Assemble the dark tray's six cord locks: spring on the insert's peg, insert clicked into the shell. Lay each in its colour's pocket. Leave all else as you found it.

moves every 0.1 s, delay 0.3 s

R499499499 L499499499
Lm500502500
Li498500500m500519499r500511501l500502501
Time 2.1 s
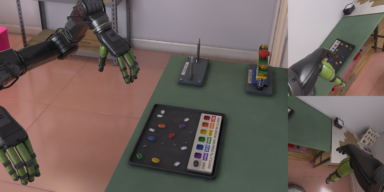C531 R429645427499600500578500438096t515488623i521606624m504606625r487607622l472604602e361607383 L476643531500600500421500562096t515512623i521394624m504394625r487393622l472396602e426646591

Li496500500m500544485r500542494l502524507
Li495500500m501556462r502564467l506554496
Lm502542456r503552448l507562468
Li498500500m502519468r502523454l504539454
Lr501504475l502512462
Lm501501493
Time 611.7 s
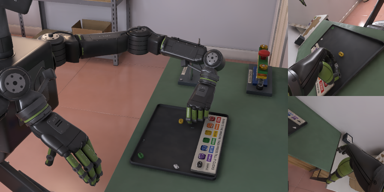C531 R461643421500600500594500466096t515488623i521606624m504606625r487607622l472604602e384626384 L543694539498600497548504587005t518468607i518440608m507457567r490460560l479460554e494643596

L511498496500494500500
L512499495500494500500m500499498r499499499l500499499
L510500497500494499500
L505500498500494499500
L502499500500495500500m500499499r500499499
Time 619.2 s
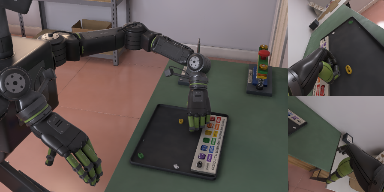C531 R461643421500600500594500466096t515488623i521606624m504606625r487607622l472604602e384626384 L540694529500600495508505600000t518463607i519444608m506456575r490460566l478461560e490642604

Lt500498498i500503498m500500498r500500498l501500498
Lm500500497r500500497
Lm500500497l501500497
Lm500500497r500500497
Lm500500497r500499498l500499498
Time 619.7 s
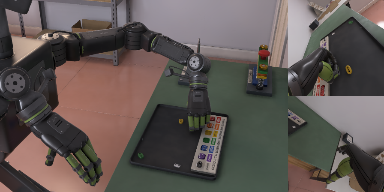C531 R461643421500600500594500466096t515488623i521606624m504606625r487607622l472604602e384626384 L540694529500600495508505600000t518460606i519447608m506456574r490460565l479461559e490642604

Lm500500497r500499498
Ll500499499
L499498500
L499497500
L499494500
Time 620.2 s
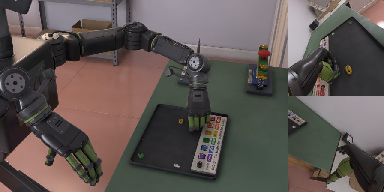C531 R461643421500600500594500466096t515488623i521606624m504606625r487607622l472604602e384626384 L540694529500600495508505600000t518460606i519447608m506456569r490459561l479460556e490642604

L499490500
L499489500
hold
hold
hold
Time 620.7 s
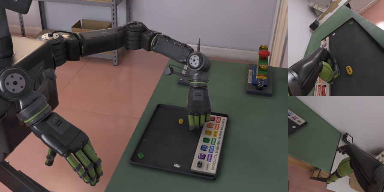C531 R461643421500600500594500466096t515488623i521606624m504606625r487607622l472604602e384626384 L540692529500600495508505600000t518460606i519447608m506456568r490459561l479460555e490641604

L504502518500506500500
L507504533500511500500
L506504526500508501500
L502504509
L499503501
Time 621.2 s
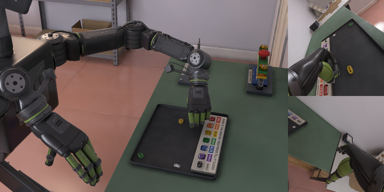C531 R461643420500600500594500466096t515488623i521606624m504606625r487607622l472604602e384626384 L541692533500600495514505599000t518460606i519447608m506456568r490459561l479460555e490642605

hold
L499500500
hold
hold
hold
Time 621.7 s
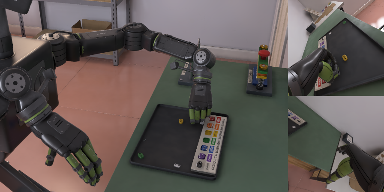C531 R461643421500600500594500466096t515488623i521606624m504606625r487607622l472604602e384626384 L542694538499600495518505598000t518460606i519447608m506456568r490459561l479460555e490643605

L499499500
L499500500
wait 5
Lt500499499i500501499
Lt499500500i500501500
Lt500502500i500498500
Lt500503500i500497500
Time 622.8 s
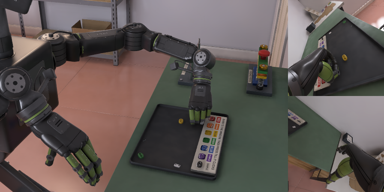C531 R461643421500600500594500466096t515488623i521606624m504606625r487607622l472604602e384626384 L542694538498600495518505598000t518460606i519447608m506456568r490459561l479460555e490643605

Li499496500
Lt500501500m500500502r500500502l500500502
Lm500501503r500501503l500501503
Li500499500m500500505
Lm500501503r500500502l500501502
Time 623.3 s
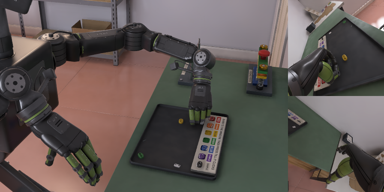C531 R461643421500600500594500466096t515488623i521606624m504606625r487607622l472604602e384626384 L542694538498600495518505598000t517463606i519444608m506456568r490459561l479460555e490643605

Lm500500502r500500502
Lm500500502l500500501
Lt500496500i501505500
Lm500499501
Lt500496500i500505499
Lt500501500i500501499
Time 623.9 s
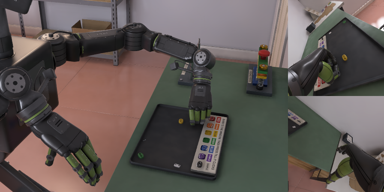C531 R461643421500600500594500466096t515488623i521606624m504606625r487607622l472604602e384626384 L542694538498600495518505598000t517463606i519443608m506457574r490460565l478461559e490643605

Lt500499498i500503498m500500498r500500499l501500499
Lm500500497r500500497l501500498
Lm500500497l501500497
Lm500500497r500500497
Lm500500497r500499498l500499498
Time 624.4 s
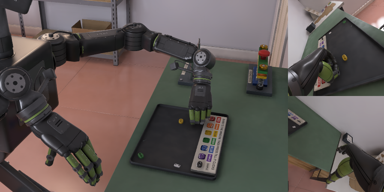C531 R461643421500600500594500466096t515488623i521606624m504606625r487607622l472604602e384626384 L542694538498600495518505598000t517461606i519447608m507456573r490460565l479461559e490643605

hold
Lr499499499
hold
hold
hold
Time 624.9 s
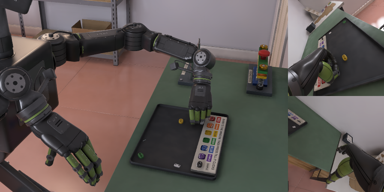C531 R461643421500600500594500466096t515488623i521606624m504606625r487607622l472604602e384626384 L542694538498600495518505598000t517461606i519447608m507456569r491459561l479460555e490643605

hold
hold
hold
hold
hold
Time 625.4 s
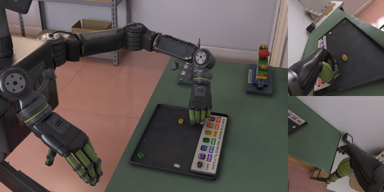C531 R461643421500600500594500466096t515488623i521606624m504606625r487607622l472604602e384626384 L542694538498600495518505598000t517461606i519447608m507456569r490459561l479460555e490643605

hold
hold
hold
L499498500t501497499i501503499
L499497500i501503498
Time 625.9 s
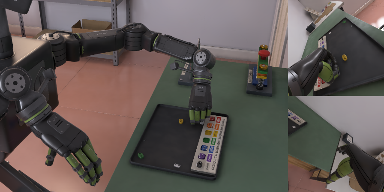C531 R461643421500600500594500466096t515488623i521606624m504606625r487607622l472604602e384626384 L542694538498600495518505598000t517461606i519447608m507456569r490459561l479460555e490643605

Lt500499499i500501499
Lt500501500i500499500
Lt499504500i499496500
Lt500502500i499495500
Lt500502500m500500502r500500502l500500502
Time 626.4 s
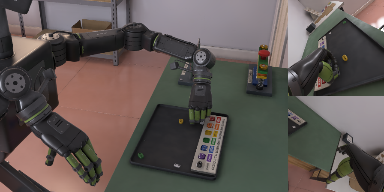C531 R461643421500600500594500466096t515488623i521606624m504606625r487607622l472604602e384626384 L542694538498600495518505598000t517461606i519447608m507456569r490459561l479460555e490643605

Lm500501503r500501503l500501503
Li500499500m500501504
Lm500500502r500500502l501501502
Lm500500502r500500502
Lm500499502
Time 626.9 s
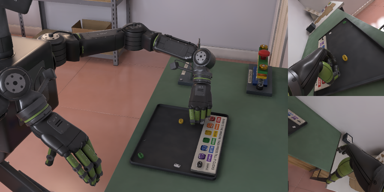C531 R461643421500600500594500466096t515488623i521606624m504606625r487607622l472604602e384626384 L542694538498600495518505598000t517463606i518442608m507457571r490460563l478460558e490643605

Ll500500501
hold
hold
hold
L500500500
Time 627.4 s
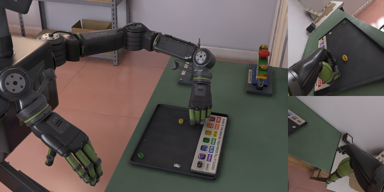C531 R461643421500600500594500466096t515488623i521606624m504606625r487607622l472604602e384626384 L542694538498600495518505598000t517464606i518442608m507456574r490460566l479461559e490643605

hold
L499500500
hold
L499500501
hold
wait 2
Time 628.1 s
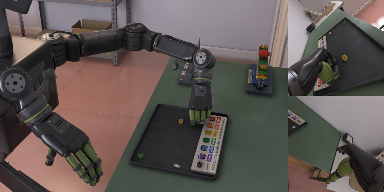C531 R461643421500600500594500466096t515488623i521606624m504606625r487607622l472604602e384626384 L542694537498600495518505598000t517464606i518442608m507456574r490460566l479461560e490643605

hold
hold
L498498500
hold
hold
L499499500
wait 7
Lt500496500i500505500
hold
hold
Lt500497501i500504500
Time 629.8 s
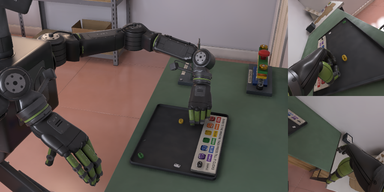C531 R461643421500600500594500466096t515488623i521606624m504606625r487607622l472604602e384626384 L542694538498600495518505598000t517464606i518442608m507456574r490460566l479461560e490643605

Lt500497501
Lt500499500i500501500
Lt501499498i501502498m499500499r500500499l500500499
Li501503498m500500497r500500497l500500498
Lt501498498i501504498l501500497
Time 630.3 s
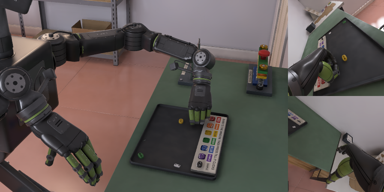C531 R461643421500600500594500466096t515488623i521606624m504606625r487607622l472604602e384626384 L542694537498600495518505598000t517460607i519447609m507456574r490460566l479461560e490643605

Lt501495497i501506497m500500497r500500497
L499497500t501491495i501508495m500500497r500500497l501499497
Lt500495498i500504498m500500499r500500499l500500499
Lt501500500i501500500m500500501r500500501l499500501
Lt500502500i500498500m500500502
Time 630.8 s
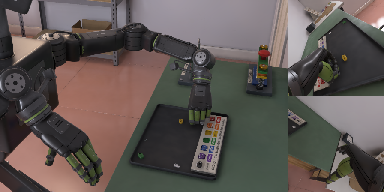C531 R461643421500600500594500466096t515488623i521606624m504606625r487607622l472604602e384626384 L542694538498600495518505598000t518461606i519448608m506456571r490460562l479461557e490643605

Lt500504500i500496500l500500502
Lt500502500i499495500m500500502r500500502
Lt500501500m500500502l501500501
Lm500500502r500500502l501500501
Lr500500502l501500501
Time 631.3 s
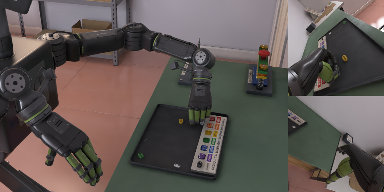C531 R461643421500600500594500466096t515488623i521606624m504606625r487607622l472604602e384626384 L542694537498600495518505598000t518463607i519445608m507456571r490460563l478461557e490643605

Ll500500501
Ll500500501
Lm500500501
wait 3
L499500501
Le499497501
L499500500
L499499500500500499500
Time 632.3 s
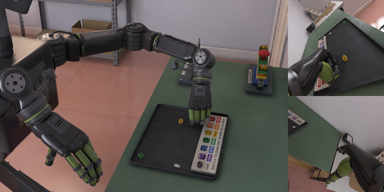C531 R461643421500600500594500466096t515488623i521606624m504606625r487607622l472604602e384626384 L542694538498600495518505598000t518463606i519442608m507456574r490460566l478461559e490643605

hold
hold
L500499500
hold
hold
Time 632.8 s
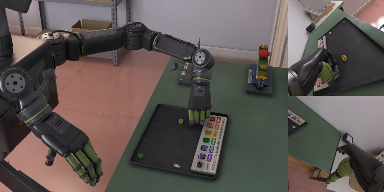C531 R461643421500600500594500466096t515488623i521606624m504606625r487607622l472604602e384626384 L542694538499600495518505598000t518463606i519442608m507456574r490460566l478461559e490643605

hold
hold
hold
hold
hold
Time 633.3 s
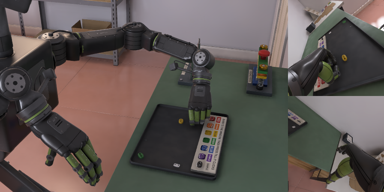C531 R461643421500600500594500466096t515488623i521606624m504606625r487607622l472604602e384626384 L542694537499600495518505598000t518463606i519442608m507456574r490460566l478461559e490643605

hold
hold
hold
hold
hold
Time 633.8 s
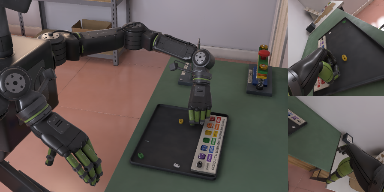C531 R461643421500600500594500466096t515488623i521606624m504606625r487607622l472604602e384626384 L542694537499600495518505598000t518463606i519442608m507456574r490460566l478461559e490643605

hold
hold
hold
hold
hold
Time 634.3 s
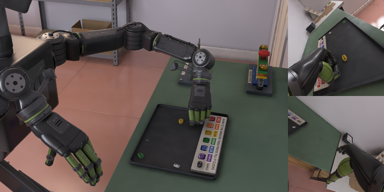C531 R461643421500600500594500466096t515488623i521606624m504606625r487607622l472604602e384626384 L542694537499600495518505598000t518463606i519442608m507456574r490460566l478461559e490643605

hold
hold
hold
hold
hold
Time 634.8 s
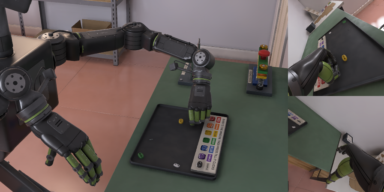C531 R461643421500600500594500466096t515488623i521606624m504606625r487607622l472604602e384626384 L542694537499600495518505598000t518463606i519442608m507456574r490460566l478461559e490643605

hold
hold
hold
hold
hold
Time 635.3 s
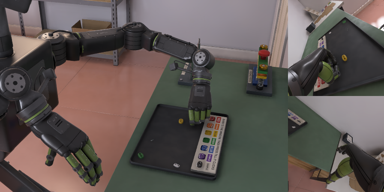C531 R461643421500600500594500466096t515488623i521606624m504606625r487607622l472604602e384626384 L542694537499600495518505598000t518463606i519442608m507456574r490460566l478461559e490643605

hold
hold
hold
hold
Lt500496500i501506500
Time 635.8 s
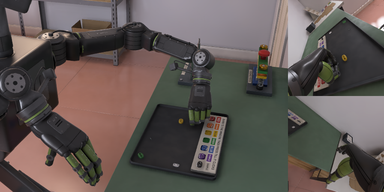C531 R461643421500600500594500466096t515488623i521606624m504606625r487607622l472604602e384626384 L542694537499600495518505598000t518463606i519442608m507456574r490460566l478461559e490643605

hold
Lt500496500i500506499
Lt500496500i500503499
Lt500499499m500500499
Lt500499498i500503498m500500497r500499498l500500498
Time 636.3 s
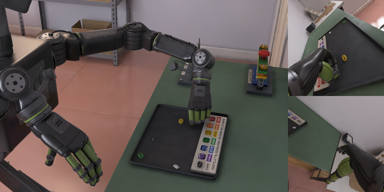C531 R461643421500600500594500466096t515488623i521606624m504606625r487607622l472604602e384626384 L542694537499600495518505598000t518460607i519447608m507456574r490460566l478461559e490643605

Lr500500497
Lt501497498i501503498m500500497l501500497
Lt500497499m500500497r500500497
hold
Lm500500498r500499498l500499498
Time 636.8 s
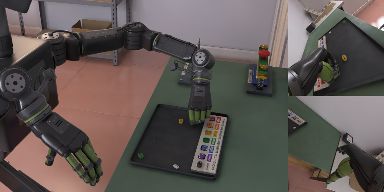C531 R461643421500600500594500466096t515488623i521606624m504606625r487607622l472604602e384626384 L542694537499600495518505598000t517461606i519448608m507456571r490460564l478461557e490643605

L499498500
hold
hold
hold
hold
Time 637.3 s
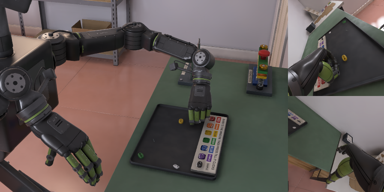C531 R461643421500600500594500466096t515488623i521606624m504606625r487607622l472604602e384626384 L542694537499600495518505598000t517460606i520448608m507456569r490459561l479460555e490643605

L499498501
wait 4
Lt500499499i500501499
Lt501500500i500501500
Lt500502500i500498500
Lt500504500i500496500
Lt500502500i500495500m500500501r500500501l500500501
Li499497500m500500503r500500502l500500502
Lm500500504
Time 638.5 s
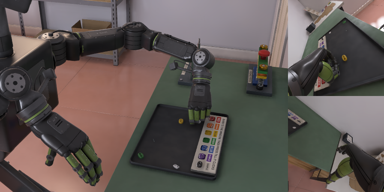C531 R461643421500600500594500466096t515488623i521606624m504606625r487607622l472604602e384626384 L542694538499600495518505598000t517462606i519446608m507456569r490459561l479460555e490642605

Lm499500504r500500502l500500502
Lr500500502l500500502
Lr500500502
Lm500500501r500500502
L498498500l500501501
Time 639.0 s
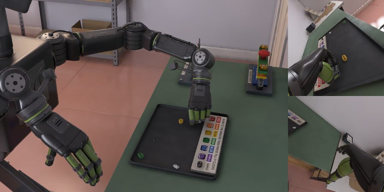C531 R461643421500600500594500466096t515488623i521606624m504606625r487607622l472604602e384626384 L542694538499600495518505598000t518463606i519443608m506456573r490459564l478460558e490642605

L496498501
L495499502l501501501
L494499502
L495499501
hold
hold
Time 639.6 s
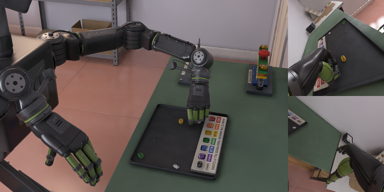C531 R461643421500600500594500466096t515488623i521606624m504606625r487607622l472604602e384626384 L540694538499600495518505598000t518463606i519443608m506457574r490459566l479461559e489642607

hold
hold
hold
hold
hold
L498500500
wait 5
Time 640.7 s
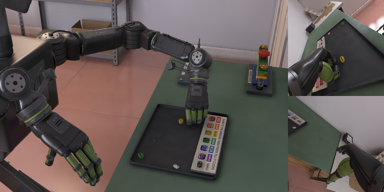C531 R461643421500600500594500466096t515488623i521606624m504606625r487607622l472604602e384626384 L539694538499600495518505598000t518463606i519443608m506457574r490459566l479461560e488643607

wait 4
Lt500495500i501505500
hold
Li501505500
Lt500500499i500501499
Lt500499498i500503498m500500498r500500499l500500498
Lm500500497r500500497
Lt500497499m500500497l500500497
Lm500500497r500500497
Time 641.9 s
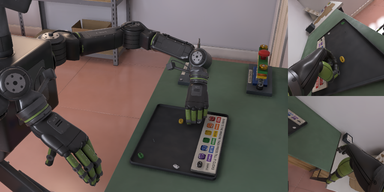C531 R461643421500600500594500466096t515488623i521606624m504606625r487607622l472604602e384626384 L539694538499600495518505598000t518460607i519447608m506456574r490459566l479461559e488643607

Lm500500497l500499498
Lr500499498
L499497501
L499494501
L500490500
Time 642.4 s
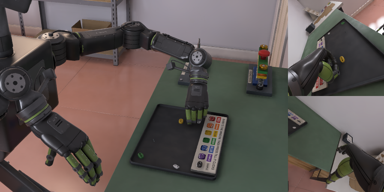C531 R461643421500600500594500466096t515488623i521606624m504606625r487607622l472604602e384626384 L539694538499600495518505598000t517460607i519447608m506456569r490459562l479460556e488643607

L510490500501498502500
L528494500502496506500
L534498500502495508500
L521500500
L506499500501499501500
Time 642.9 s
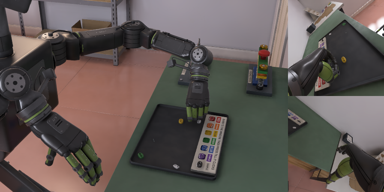C531 R461643421500600500594500466096t515488623i521606624m504606625r487607622l472604602e384626384 L542691538497600496516504599000t517460607i519447608m506456569r490459561l479460555e492642602

hold
hold
hold
hold
hold
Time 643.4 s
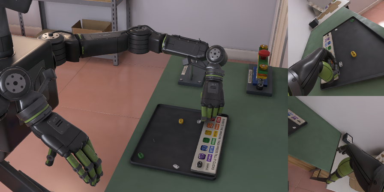C531 R461643421500600500594500466096t515488623i521606624m504606625r487607622l472604602e384626384 L550691538491600497513504599000t517460607i519447608m506456569r490459561l479460555e495642595

hold
L482501503500505500500e494498514
L468503506499510500500e489499524
L475503505499508500500
L491503502
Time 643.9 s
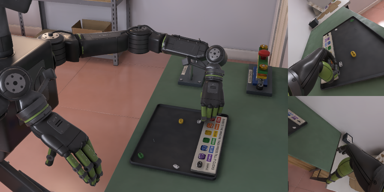C531 R461643421500600500594500466096t515488623i521606624m504606625r487607622l472604602e384626384 L549691538491600498513504599000t517460607i519447608m506456569r490459561l479460555e494641597

L499505500
L500503500
L499502500
L499501500
L500500500
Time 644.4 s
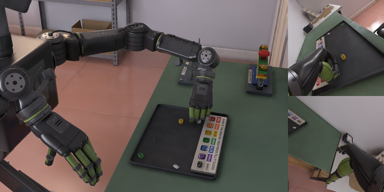C531 R461643421500600500594500466096t515488623i521606624m504606625r487607622l472604602e384626384 L541693540491600498522504597000t517460607i519447608m506456569r490459561l479460555e492642601

L501499500
L501499499
L501499499
hold
hold
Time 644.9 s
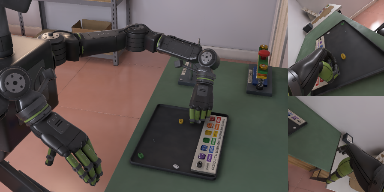C531 R461643421500600500594500466096t515488623i521606624m504606625r487607622l472604602e384626384 L542694540491600498522504597000t517460607i519447608m506456569r490459561l479460555e492643601

hold
L498499501
hold
hold
hold
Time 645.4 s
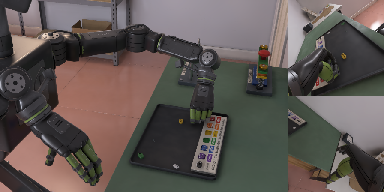C531 R461643421500600500594500466096t515488623i521606624m504606625r487607622l472604602e384626384 L542694539491600498522504597000t517460607i519447608m506456569r490459561l479460555e492643601

L500498500
hold
L500499500
hold
hold
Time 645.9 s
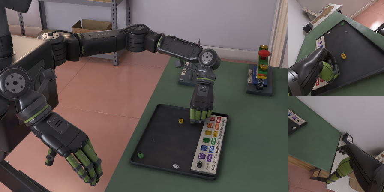C531 R461643421500600500594500466096t515488623i521606624m504606625r487607622l472604602e384626384 L542694539491600498522504597000t517460607i519447608m506456569r490459561l479460555e492643601

hold
L498498501
L497498501
hold
L500499500
L501499500
L501499500
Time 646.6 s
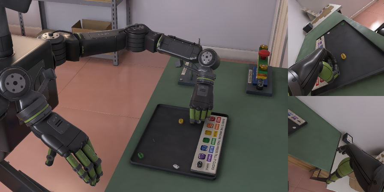C531 R461643421500600500594500466096t515488623i521606624m504606625r487607622l472604602e384626384 L542694540491600498522504597000t517460607i519447608m506456569r490459561l479460555e492643601

L500499500
hold
hold
hold
hold
L500499500
